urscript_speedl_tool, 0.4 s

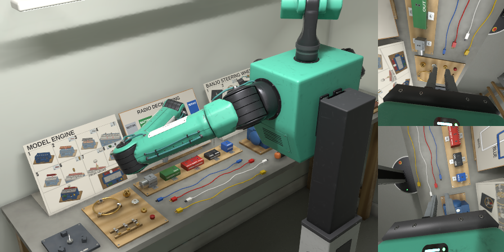R 256 963 1895, -19 97 -15, -60 0 80, 20. L -130 1013 1607, -23 96 -18, 62 0 -79, 20. Base. Camera 1202, -1 48 88, 100 3 0

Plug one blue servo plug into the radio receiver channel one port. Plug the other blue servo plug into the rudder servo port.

speedl(in_tool([0.043, -0.001, 0.087, -0.01, -0.75, 0.00]), a=5) # right
rq_move(209) # right
speedl(in_tool([-0.002, 0.008, 0.077, 0.01, -0.43, -0.01]), a=5) # left
rq_move(209) # left
set_base([0.000, 0.000, 0.000])
